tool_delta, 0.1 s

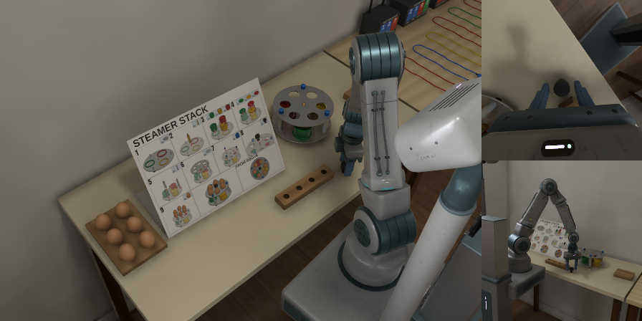R 320 1158 1008, 1 100 0, 8 0 -100, 50. Base. Camera 1187, 0 75 66, 100 0 0

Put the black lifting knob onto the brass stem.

R500500500500500500460 B500500500
